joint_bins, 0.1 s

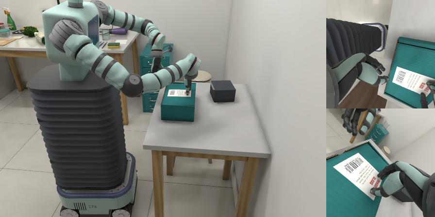R joints 56 29 -39 74 101 -84 -22, 545 -60 840, 0 0 -100, 12 99 0, 36, tips 13 16 105, 17 63 106, 4 66 106. L joints 65 41 -65 113 96 -81 -111, 421 -5 876, 49 -65 -58, 66 -16 73, 15, tips 13 -25 105, 18 -53 105, 3 -53 105. Torso joints 240. Base. Camera 444 -1207 1420, -2 86 -51, 100 1 -1

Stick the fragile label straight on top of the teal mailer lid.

125 131 127 140 126 128 136 111 128 128 128 128 128 128 128 126 128 126 142 133 135 136 128 122 47 128 128 128 128 128 128 128 128 128 128 128 128 128
